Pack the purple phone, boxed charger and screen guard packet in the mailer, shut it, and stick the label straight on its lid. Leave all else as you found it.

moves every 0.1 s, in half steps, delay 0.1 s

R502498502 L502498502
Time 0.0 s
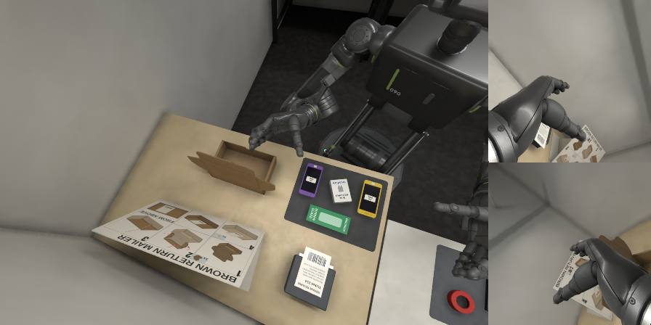C566 R501630316478484404404486525096t515488623i521606624m504606625r487607622l472604602e523706399 L579624261403483484485494599096t515512623i521394624m504394625r487393622l472396602e653702281

R502494502 L502494502e493502505
R503482505e502486502 L501484504e476502518
R503470505e505472507 L503470505e466494530
R503460507498500502500e508460512 L503460505498500502500e466484538
R503452505e508452512 L503452505e468474537
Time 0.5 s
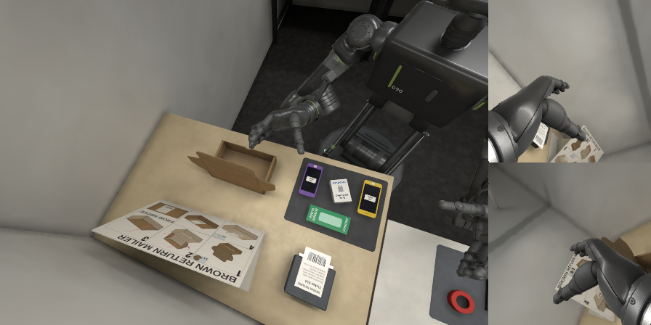C566 R501625317478484404404486525096t515488623i521606624m504606625r487607622l472604602e523703399 L580620262403483484485494599096t515512623i521394624m504394625r487393622l472396602e649702284

R502446502e507446505 L501444504e463462531
R500442502e505444503 L502442502e464456529
R500450502e507448505 L500450502e476460528
R500456502e508452510 L500456502e484462527
R502460502e508454512 L502460502e491464527
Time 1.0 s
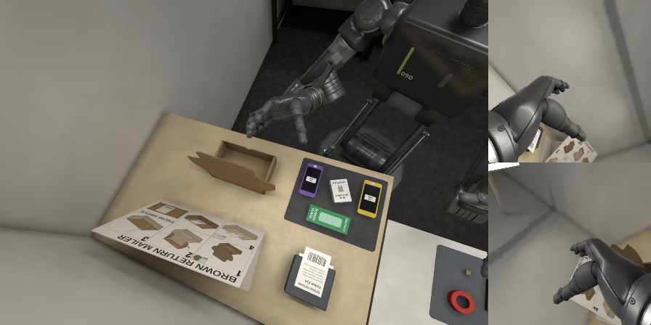C566 R501611317478483404404486525096t515488623i521606624m504606625r487607622l472604602e526687401 L580606262403482484485495599096t515512623i521394624m504394625r487393622l472396602e640690293

R502458502e508452510 L502456500e489462524
R502456500e507452507 L502456500e487460524
R500456500e507452507 L500456502e489460524
R500456502e507452507 L500456502e489458522
R500456502e507452507 L500456502e487458522
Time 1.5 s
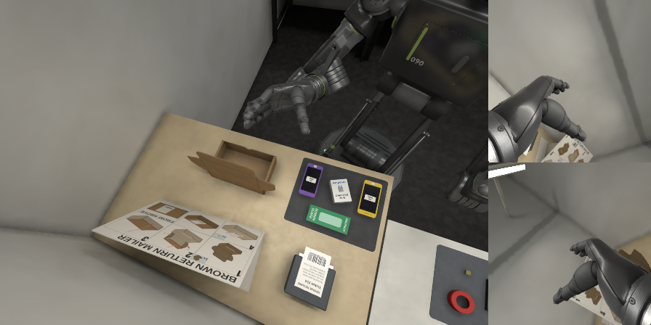C566 R501600317478483404404486525096t515488623i521606624m504606625r487607622l472604602e527675404 L580595262403482484485495599096t515512623i521394624m504394625r487393622l472396602e637680299

R502458502e507454507 L502458500e489460522
R502458500e505454505 L502458500e490458520
R500458500e505456505 L500458502e488458518
R500458502e503456505 L500458502e486458520
R500458502500500498500e504456503 L500458500e484458519
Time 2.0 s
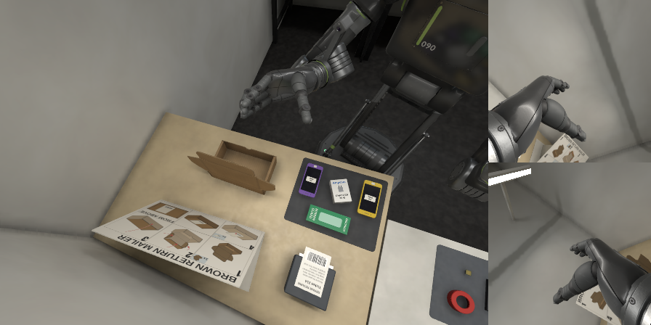C566 R501591317478483404404486525096t515488623i521606624m504606625r487607622l472604602e528665405 L580585262403482484485495599096t515512623i521394624m504394625r487393622l472396602e635672303

R502458502e504456503 L502458500e484458519
R502458500e504456503 L502458502502500498500e482458519
R502460500e503456505 L502458502e480456520
R500462502e503458507 L500462500e481460525
R500470502e506464509 L500470500e487468532
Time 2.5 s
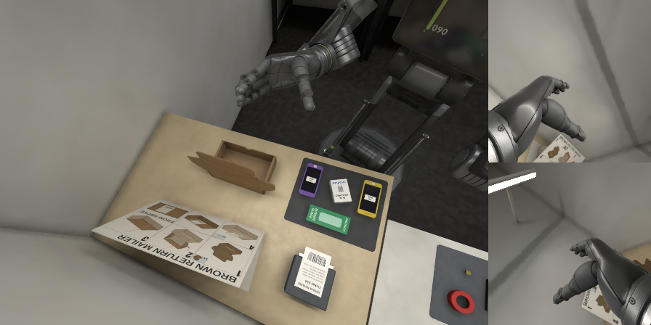C566 R501581316478483404404487525096t515488623i521606624m504606625r487607622l472604602e529654406 L580575262403483484485494599096t515512623i521394624m504394625r487393622l472396602e630661308

R502480502e505476507 L502480502e484480529
Re502490502 Le484492519
L502498502
hold
hold
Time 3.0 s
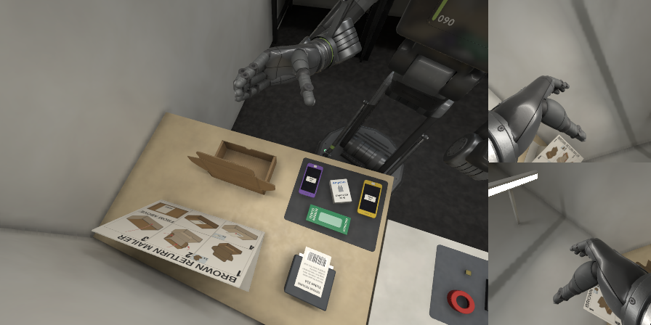C566 R500578317477483404404487525096t515488623i521606624m504606625r487607622l472604602e530649407 L579572261403483484485494599096t515512623i521394624m504394625r487393622l472396602e627656314

R502496500
hold
B500497501
B501490504
B501481508
R494498509500500500500 B502472511
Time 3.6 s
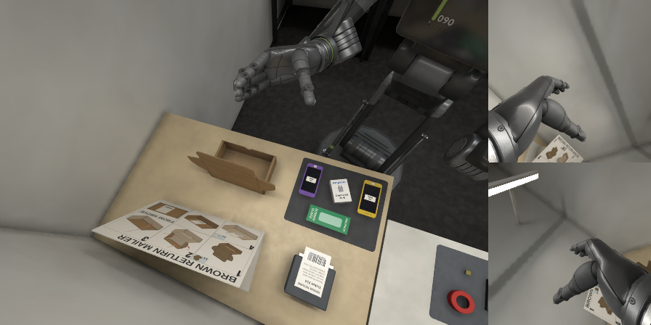C566 R500578316478484404404486524096t515488623i521606624m504606625r487607622l472604602e527649408 L579572262403483483484494599096t515512623i521394624m504394625r487393622l472396602e625656316

B503464514
B503456517
B503449519
R502498502 B504444521
B505442523
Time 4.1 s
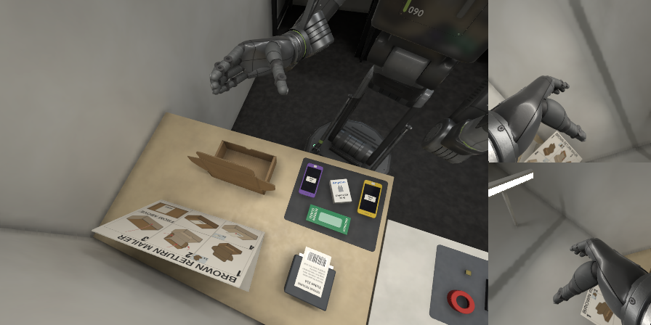C566 R488578323483484403403486519096t515488623i521606624m504606625r487607622l472604602e512649416 L570572273404483478479494598096t515512623i521394624m504394625r487393622l472396602e614656328

B506438525
R500498500 B506436525
B505436525
B505437525
B505440524
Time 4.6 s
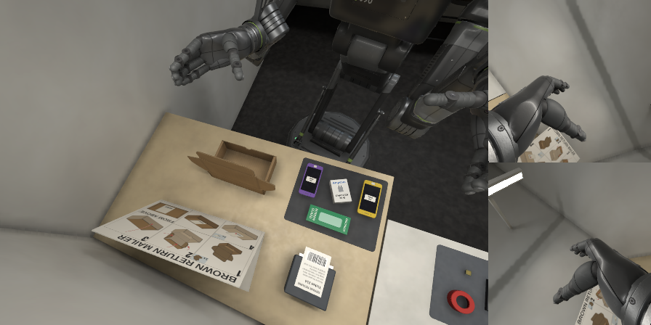C566 R467578333493484402401486509096t515488623i521606624m504606625r487607622l472604602e479649428 L553572291406483469469494595096t515512623i521394624m504394625r487393622l472396602e590656352

B504444522
B503449520
B503454517
B503462515
B502470512
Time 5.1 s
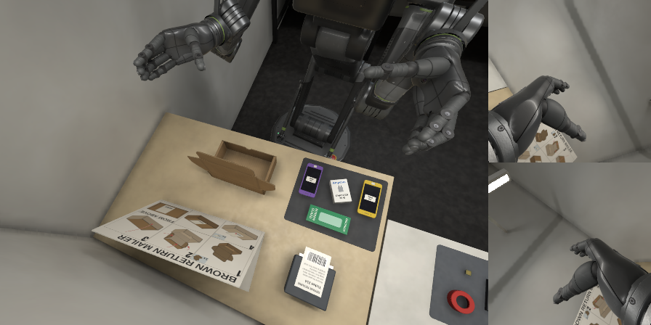C566 R450578339501484401401487502096t515488623i521606624m504606625r487607622l472604602e456649434 L539572304409483462462494592096t515512623i521394624m504394625r487393622l472396602e573656366

B502479508
B501488504
hold
hold
hold
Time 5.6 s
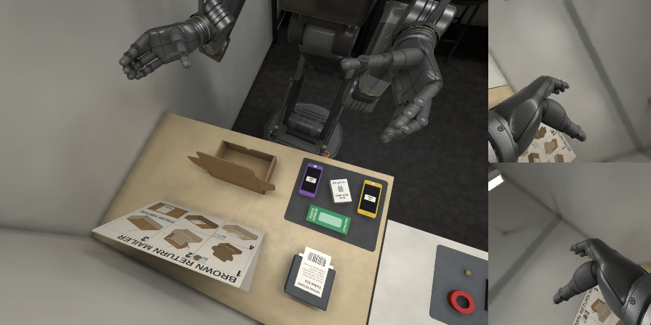C566 R445578340503484401401486499096t515488623i521606624m504606625r487607622l472604602e451649435 L535572307410483460460494592096t515512623i521394624m504394625r487393622l472396602e569656370

hold
hold
hold
hold
hold
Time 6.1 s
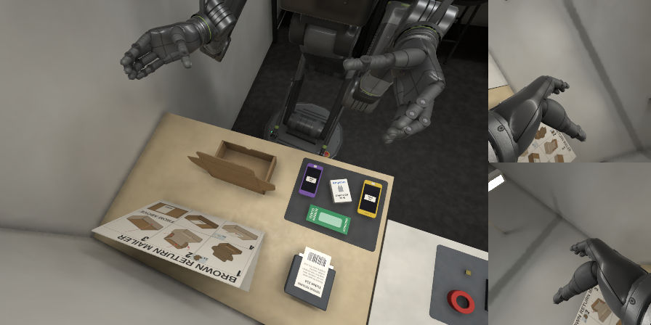C566 R445578340503484401401486499096t515488623i521606624m504606625r487607622l472604602e451649435 L536572307410483460460494592096t515512623i521394624m504394625r487393622l472396602e568656369

hold
hold
Li499500500m500513500r500505501
Li496500500m500539491r500528499l501515506
Li495500500m501556468r501560478l505546502
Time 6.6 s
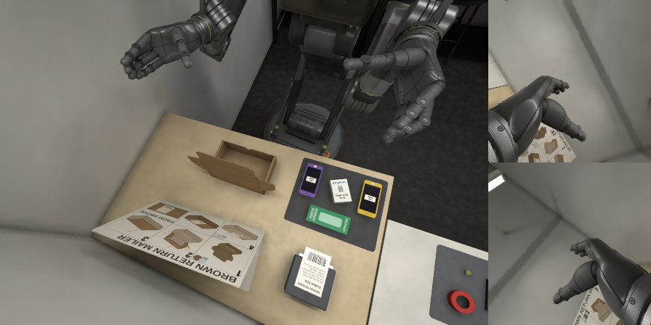C566 R445578340503484401401486499096t515488623i521606624m504606625r487607622l472604602e451649435 L536572307410483460460494592096t515512623i520394624m504403625r487397622l472396603e568656370

Li496500500m502544454r502557452l507562477
Lm502521461r505531448l505545454
Lm501505481l503516459
Ll501501482
Ll501499495
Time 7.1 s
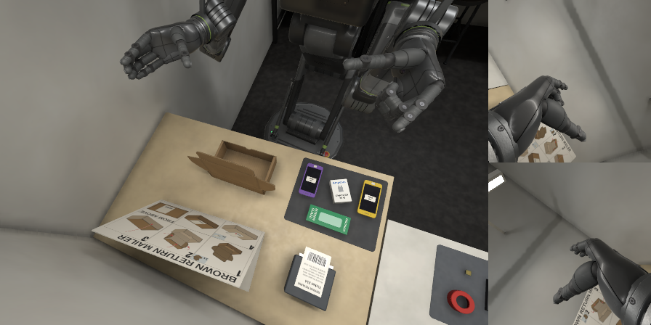C566 R445578340503484401401486499096t515488623i521606624m504606625r487607622l472604602e451649435 L536572307410483460460494592071t515512623i516395624m506456576r490460568l478462566e568656370

R498508498506498501500t500504501i500496501m500496500r500496500l500497502 L496512497503498496500t500496501i499509501m500500499l501499497e514506501
R489536482518492504500t500510501i500490501m500490500r500490500l500493504 L483550482508492489500t500490501i499515501e546520503
R481560472529486508500t500511501i500488501m500488500r500488500l500491504 L473584472515488485500t500488501i500515501e575528505
R477572471533484509500t500513500i500488500m500488500r500488500l501491504 L469598469518486483500t500487500i500506500e583524502
R478572475535484509500t500512500i500489500m500488500r500488500l501492503 L471600474518486481500t500497500i500504500e580514498
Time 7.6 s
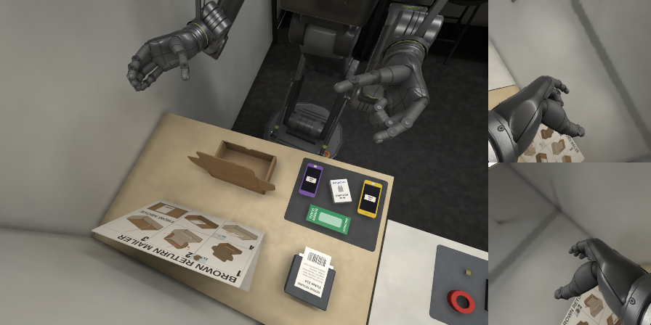C566 R444585336508495400401484493084t515497624i521595626m504597625r488597622l472597606e447647438 L533582303411491455456491589055t515503624i515409625m506457574r490460566l479461560e577659370

R480576480535484507500t500512500i500489500m500488500r500488500l500491502 L473604480518486479500t500492501i500510500m500500498r500500498l500500499e565510503
R478576486535484507500t500513500i500489500m500488500r500488500l500488501 L478606487518486479500t500498500i500501500m500499500r499500500l500501500e534514515
R477578491535484509500t500501500i500497500m500496500r500495500l500493500 L479606492518486481500t500497500m500500501e520514520
R476578497535484509500t500506500i500498500m500499500r500495500l500494500 L480608496518484481500m500500501r500500501e519512516
R477576502533484509500t500501500i500496500m500496500 L485606501518484479500e510512520
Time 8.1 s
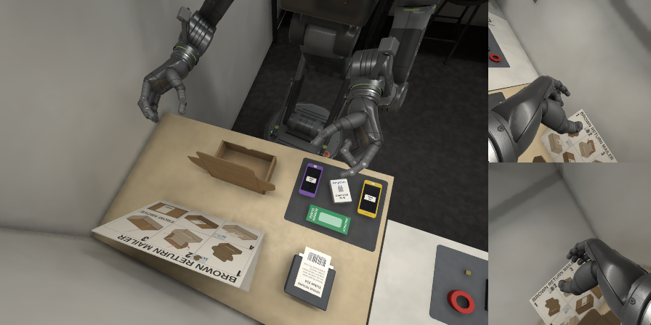C566 R438607331521526406405483473050t515514625i521579626m504580625r488579622l473581609e436641448 L526610298418514444443486581044t515494625i515414625m506456574r490460566l479461560e590663373

R478578506535484509500t500504500i500495500m500495500r500496500l500496500 L491610506520484480500e498516528
R479578512535484509500t500504500i500496500m500495500 L492610511520484480500e507510516
R478576516535484507500t500508499i500496499m500499499 L495606515521484478500e510506510
R478576520535484507500t500501500i500499500m500499500 L500606520521484478500e501508516
R477574524535484509500t500499500 L503606527521484478500e504506511
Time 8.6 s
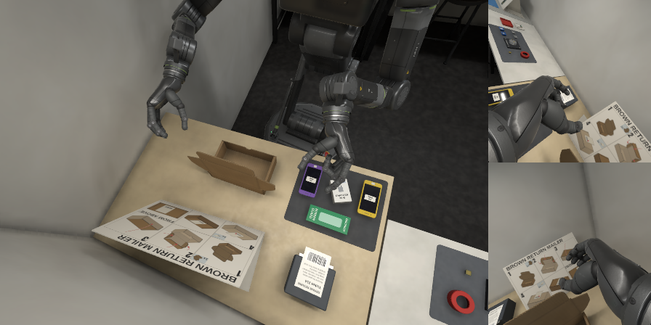C566 R432629333531555422411487455040t515520624i521574625m504575625r488575622l473577609e429633455 L523640299432538438429485569044t515494625i515413625m506456574r490460566l479461560e593666377

R476574530535484509500t500498500 L506606532523484478500e502506509
R473570531535484509500 L509602535523482476500e493508517
R473570535535484509500 L511602539523482476500e482512529
R477558532529486508500 L513600545523482476500e479512533
R488530520516494503500 L519594549523482476500e479512533
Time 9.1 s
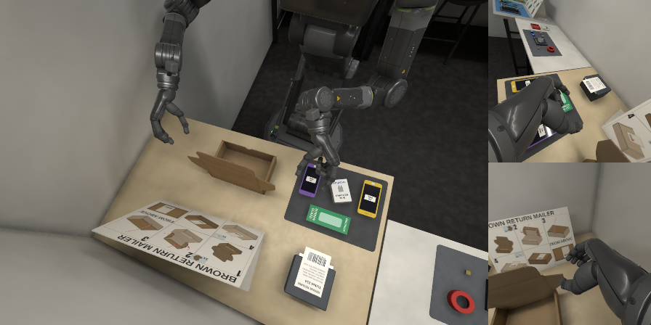C566 R425649341535578448420497441040t515519624i521574626m504575625r488575622l473577609e425626459 L525668307452563439417489555044t515494625i515413625m506456574r490460566l479461560e592668382

R500506508506498501500 L522592555525480474500e477510532
L524588556525480474500e476508530
L520572551521482478500e478506526
L513540529513490486500
hold
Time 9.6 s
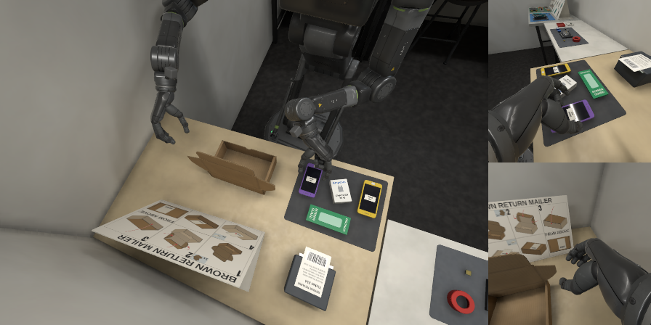C566 R424654344536582455422500438040t515519624i521574626m504575625r488575622l473577609e424625460 L531692321477582448408499538044t515494625i515413625m506456574r490460566l479461560e586671390

hold
hold
hold
hold
R504496501 L504496501
hold
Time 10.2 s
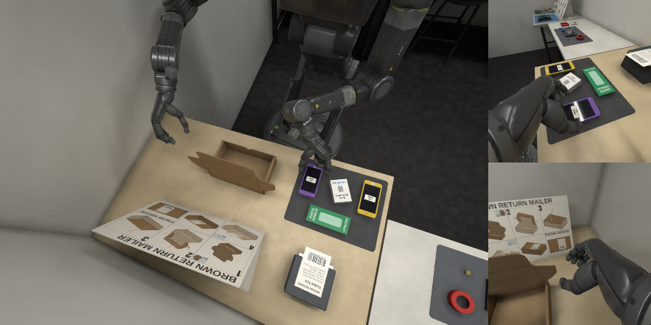C566 R424653344536582455422500438040t515519624i521574626m504575625r488575622l473577609e424625460 L531694322480584449407500537044t515494625i515413625m506456574r490460566l479461560e586671391

hold
R504496501
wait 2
L502526490t500501500i500501500
L502554480t500495500i500507500m500500499r500500499l500499499
L505556485t500499500i500502500m500501500r499500500l500499500
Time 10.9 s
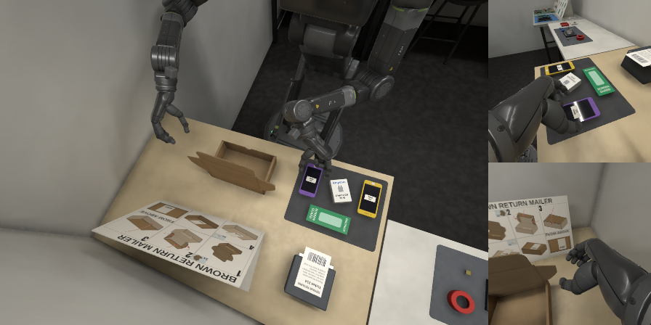C566 R424653344536582455422500438040t515519624i521574626m504575625r488575622l473577609e424625460 L532697320480584449407500537044t515494625i515413625m506456574r490460566l479461560e586671391

L503536495t500496500i500505500m500500499r499500500
L502518500t499500500i500498500m500500501r500500501
Lt499500500
hold
hold
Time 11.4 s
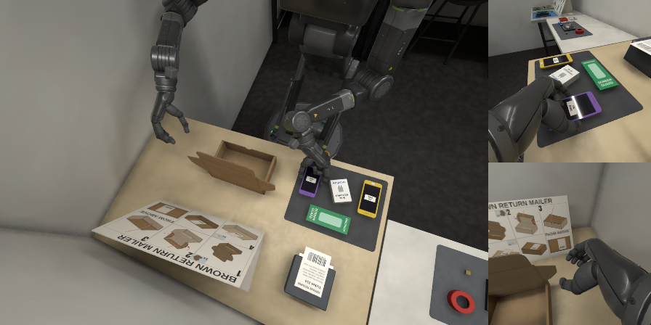C566 R424653344536582455422500438040t515519624i521574626m504575625r488575622l473577609e424625460 L532704319480584449407500537041t515492625i515416625m506457574r490460566l478460560e585671392

hold
Lt500501500i500506500
Li500511500
Lt500496500i500504500m500500499r500500499l501500499
Lt501486499i501509499m500500497r500500497l501500498
L502498502t501478498i502516498l501500497
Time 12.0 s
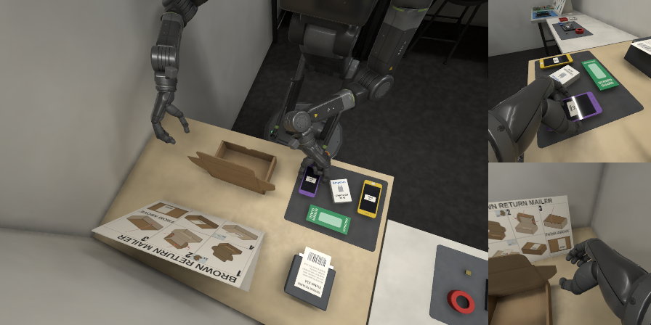C566 R424653344536582455422500438040t515519624i521574626m504575625r488575622l473577609e424625460 L532704319480584449407500537038t515492625i515421625m506457574r490460566l479460559e586671392

Lt501479498i502518497m500500497r500500497
Lt501478497i502521496m500500497r500500497l500500498
Lm500500497r500500497l500500498
L502486500m500500497r500500497l500500498
L502466500500502500500t502479497m500500497r500500497l501499498
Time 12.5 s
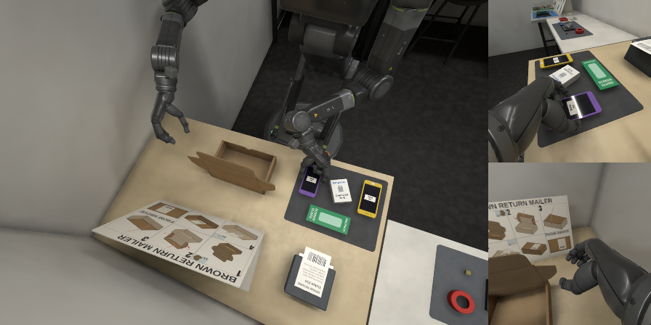C566 R424653344536582455422500438040t515519624i521574626m504575625r488575622l473577609e424625460 L532704319480584449407500537035t515489624i515421625m506456569r490460561l479460555e586671392

L498446502500508500500e511498486
L493440503500520500500m500500497r500499498l500499498
L489438502500528500500
L485438503500534502500m500500497r500499498l500500498
L487450504498528502500
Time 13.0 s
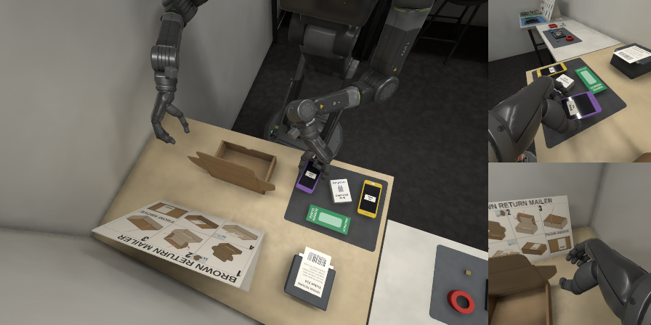C566 R424653344536582455422500438040t515519624i521574626m504575625r488575622l473577609e424625460 L529691320473584453414500551035t515489624i515421625m506456565r490459558l479459552e589670389

L495476503498514500500m500499498r500499499l500499499
L500492502500504500500
hold
Lr499499499
L500496502500502500500
L484486507500516500500
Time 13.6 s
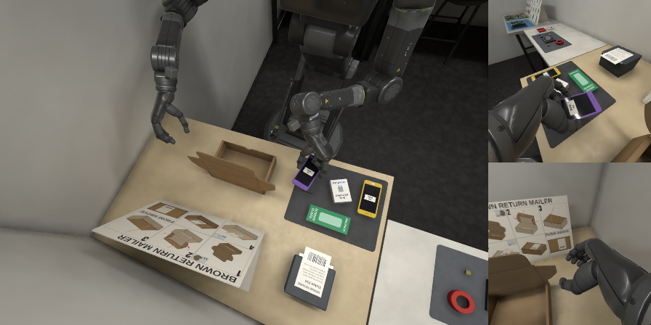C566 R424653344536582455422500438040t515519624i521574626m504575625r488575622l473577609e424625460 L527687320468584456419500559035t515489624i515421625m506455562r490458556l478458551e591670387

L467474514500530500500e511494486
L456472516500538500500e512492480
L454478515500540500500
L451486513500540502500
L447490510500538502500
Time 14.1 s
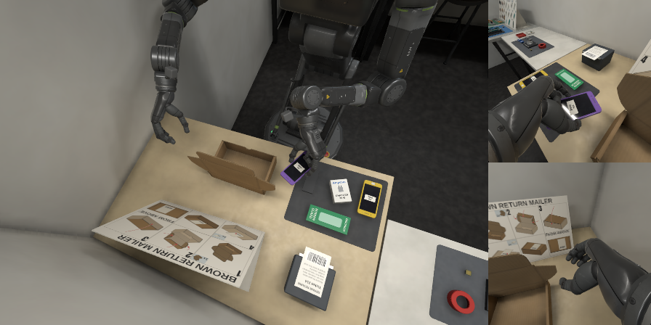C566 R424653344536582455422500438040t515519624i521574626m504575625r488575622l473577609e424625460 L517682324457584467439500579035t515489624i515421625m506455562r490458556l478458551e593668383

L447494510500538500500
L445494511500540500500
L445494509500540502500e499488473
L445494509500540502500e498486471
L447496510500540500500e496484471
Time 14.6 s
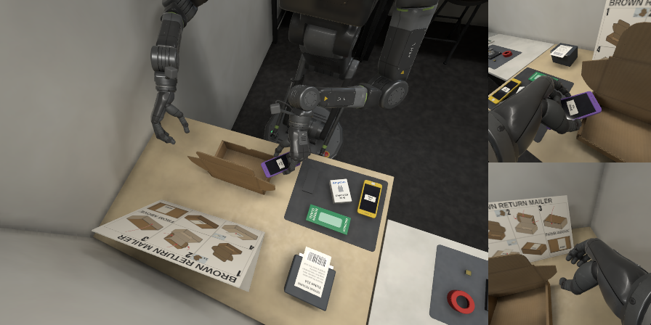C566 R424653344536582455422500438040t515519624i521574626m504575625r488575622l473577609e424625460 L501681327448584483470500595035t515489624i515421625m506455562r490458556l478458551e592666377

L445496509500540500500
L443494509500540502500
L443494509500540502500
L445494509500540500500
L445494509500538500500
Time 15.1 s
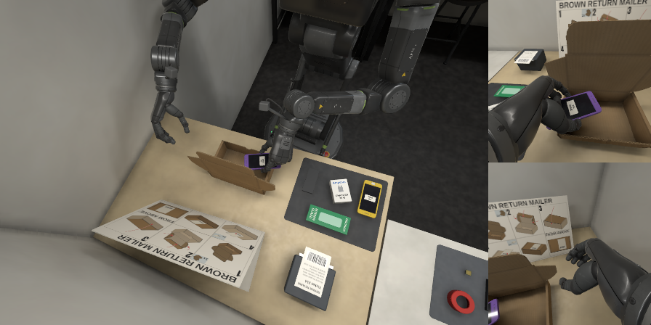C566 R424653344536582455422500438040t515519624i521574626m504575625r488575622l473577609e424625460 L488681329445584500502500600035t515489624i515421625m506455562r490458556l478458551e589662372

L443498509500538500500
L445504509502536502500
L454518507502528502500
L462536507500520502500e477488491
L470558506500510500500e477498504
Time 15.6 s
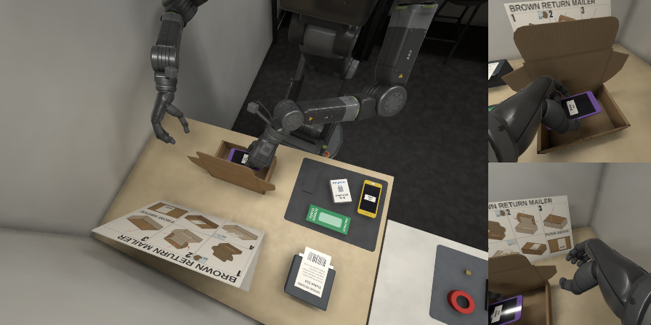C566 R424653344536582455421500438040t515519624i521574626m504575625r488575622l473577609e424625460 L473682332448584518533500595035t515489624i515421625m506455562r490458556l478458551e583657366

L477572504500504500500e477506514
L483578505
L487572502
L491554502
L500534500
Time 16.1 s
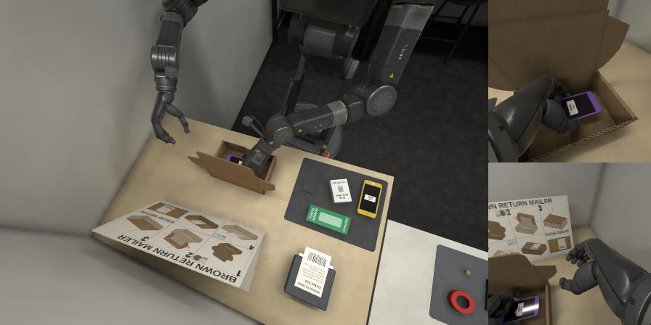C566 R424653344536582455422500438040t515519624i521574626m504575625r488575622l473577609e424625460 L467700333449584521538500593035t515489624i515421625m506455562r490458556l478458551e577658369

L504514501
L504504501
hold
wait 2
L502498500t502489499i501511499
Lt500499500i500500501
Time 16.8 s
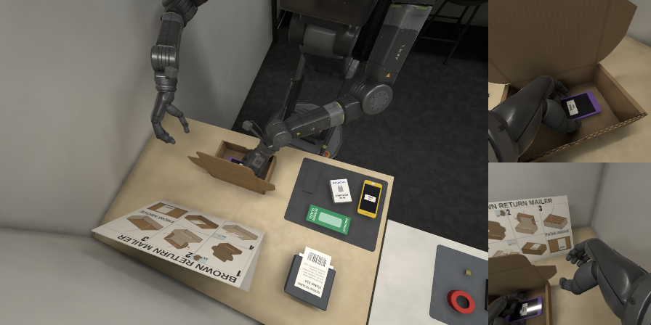C566 R424653344536582455422500438040t515519624i521574626m504575625r488575622l473577609e424625460 L466705333449584520537500593035t515489624i515421625m506455562r490458556l478458551e575659371

Lt500501500i500499500
Lt499501500i500499500
Lt500502500i500498499
Lt500503500i500498500
Lt500509500i500491500m500501504r500500503l500502502
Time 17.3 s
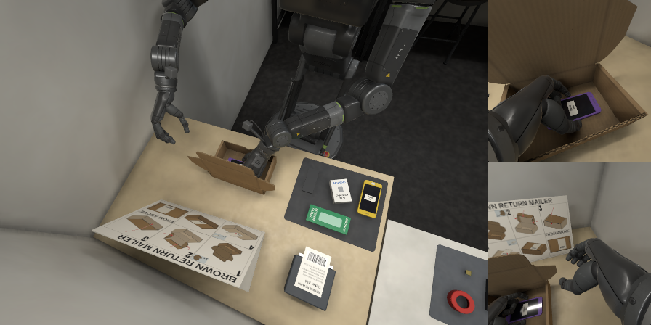C566 R424653344536582455422500438040t515519624i521574626m504575625r488575622l473577609e424625460 L466705333449584520537500593039t515491624i515418625m506455562r490458556l478458551e575659371

Lt500513500i500488500m500501506r500501504l500501503
Lt500508500m500500506r500502507l501502506
Lt500501500m500500506r500501505
L506478499m500500506l500500503
L509442498r500500502l500500502
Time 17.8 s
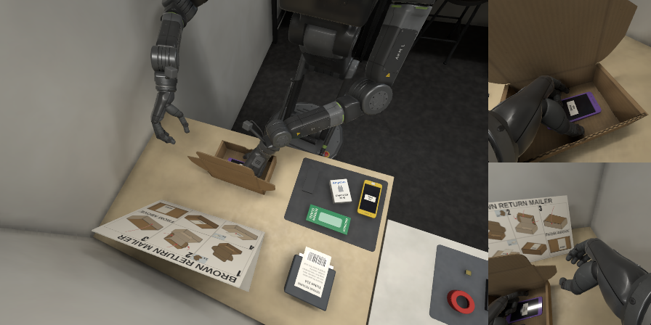C566 R424653344536582455422500438040t515519624i521574626m504575625r488575622l473577609e424625460 L466705333449584520537500593055t515502625i515406625m506456571r490460563l479461557e576659370

L515414497r500500502
L517408497r500500502e520484471
L533414500500496500500l501500501e530488473
L554420505500492500500
L577442503500488500500
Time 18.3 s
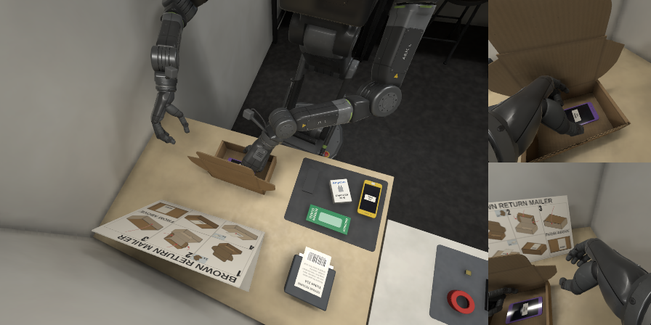C566 R424653344536582455422500438040t515519624i521574626m504575625r488575622l473577609e424625460 L471684333449584519535500594054t515501625i515406625m506456574r490459566l479461559e583657365

L593466494500488500500
L601488483502488500500
L605496476502488500500
L605502476500486500500e591494506
L605504476500486500500
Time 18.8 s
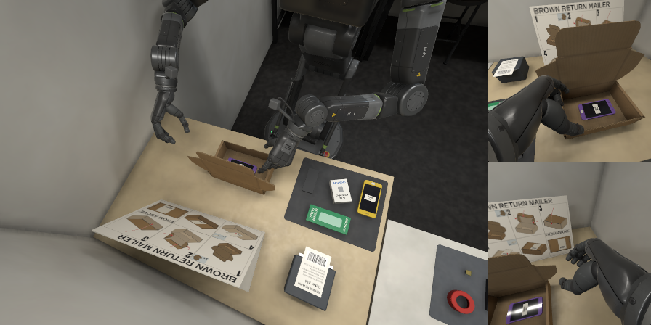C566 R424653344536582455422500438040t515519624i521574626m504575625r488575622l473577609e424625460 L493678330447584514526500597054t515501625i515406625m506456574r490459566l479461559e600658366

L605506474500488500500
L604508472500488500500
L600512469500486500500
L598520467502486500500
L596524466500488500500e578470516
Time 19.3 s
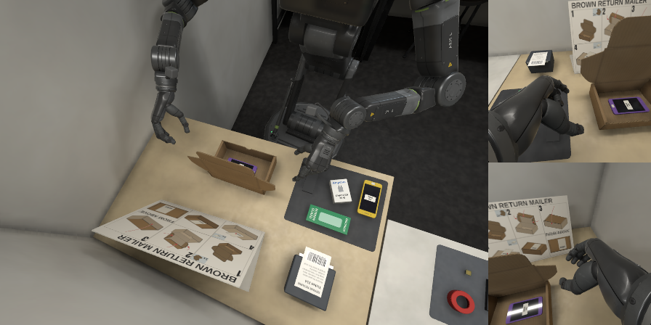C566 R424653344536582455422500438040t515519624i521574626m504575625r488575622l473577609e424625460 L519680322446584507514501599054t515501625i515406625m506456574r490459566l479461559e623655369

L597526464500488500500
L597528464500486500500
L597528464500486500500
L597528464500486500500
L595528464500486500500
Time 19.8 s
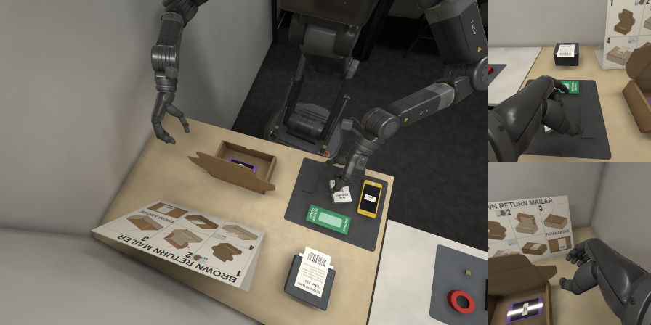C566 R424653344536582455422500438040t515519624i521574626m504575625r488575622l473577609e424625460 L546688312445583500501500600054t515501625i515406625m506456574r490459566l479461559e644645375

L573522474500490500500e538470512
L537510487
hold
hold
hold
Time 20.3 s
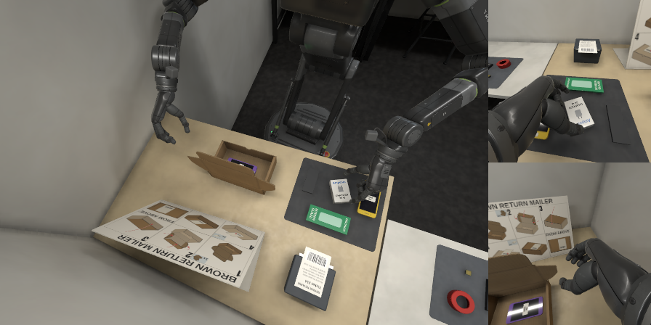C566 R424653344536582455422500438040t515519624i521574626m504575625r488575622l473577609e424625460 L559692307445583497495500600054t515501625i515406625m506456574r490459566l479461559e649641377

hold
hold
L500498502
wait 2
L487528502t500502500i500498500
L477556502500498500500
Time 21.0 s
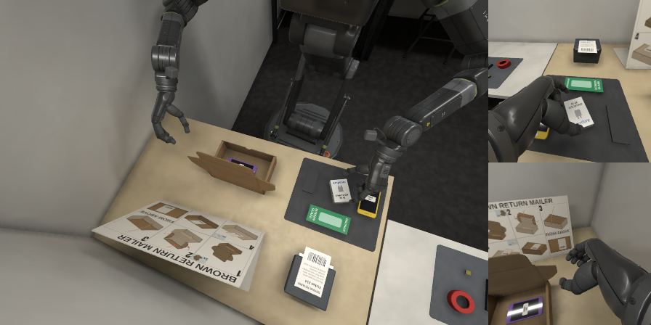C566 R424653344536582455422500438040t515519624i521574626m504575625r488575622l473577609e424625460 L558694307445583497495500600055t515501625i515405625m506456574r490459566l479461559e648643377

L479558502t500501500
L492538500
L500516502
L502504502
hold
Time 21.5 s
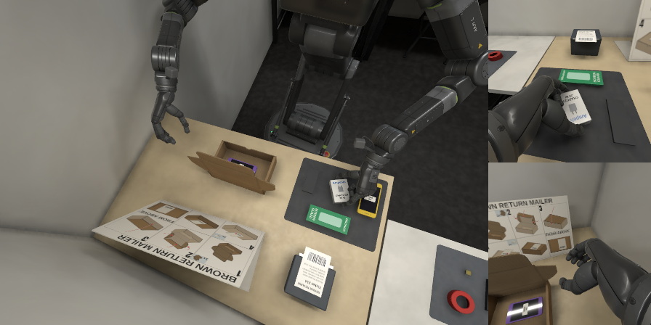C566 R424653344536582455422500438040t515519624i521574626m504575625r488575622l473577609e424625460 L555703307445583497494500600057t515502625i515404625m506456574r490459566l479461559e643649379

hold
Lt500495500i500506500
Lt500490500i500511500
Lt500495500i500503500
Lt500494501i500506501m500500499r500500499l500500499
Lt501486501i501514501m500500497r500500497l500500497
Lt501481501i501521501
Lm500500497r500500497l501500497
Lt501479500i502521500m500500497r500500497
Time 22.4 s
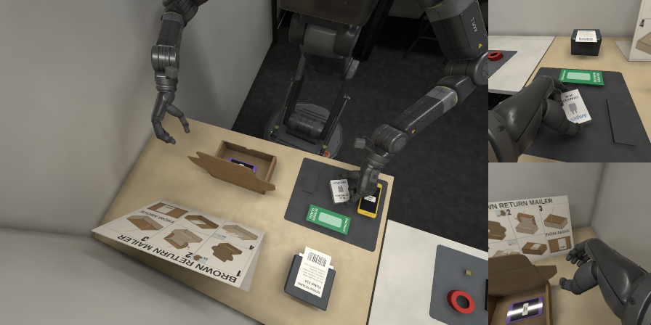C566 R424653344536582455422500438040t515519624i521574626m504575625r488575622l473577609e424625460 L555703307445583497494500600050t515498625i515409626m506456571r490460563l479461557e643649379

L500488502m500500497l501499498
L500468502500502500500i501521499m500500497r500500497l500500498
L496448501500510500500m500500497l500500498
L489442502500520500500
L483444505500530500500m500500497r500499498l500499498
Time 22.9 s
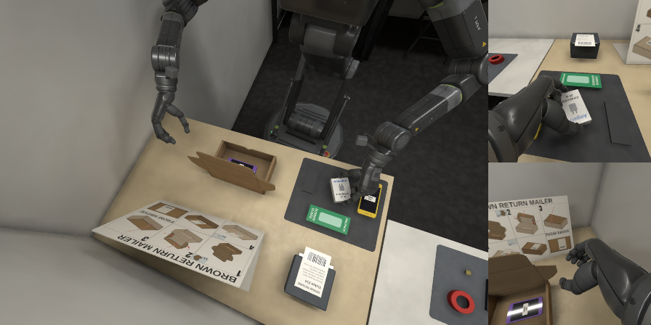C566 R424653344536582455422500438040t515519624i521574626m504575625r488575622l473577609e424625460 L554696307445583499499500600050t515498625i515409626m506456566r490460559l479460553e646644375

L480444506500534500500
L485456505500528500500
L491476502m500499498r500499499l500499499
hold
hold
